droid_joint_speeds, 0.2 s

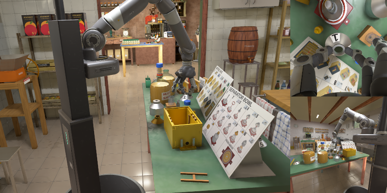R joints 29 49 14 101 -30 37 -104, 593 -169 161, 1 0 -100, -4 100 0, 31, tips 0 -28 175, 30 96 176, 0 26 178, -30 95 176. Torso joints 921. Base. Camera -428 -1214 629, 52 79 -32, 82 -56 -4

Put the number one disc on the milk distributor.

[0.21, -0.17, 0.17, 0.22, -0.20, 0.01, -0.61, 0.89, 0.000, 0.000, 0.000, 0.000, 0.000, 0.000, 0.000, 0.000, 0.000, 0.000, 0.000, 0.000, 0.000, 0.000, 0.000, 0.00]
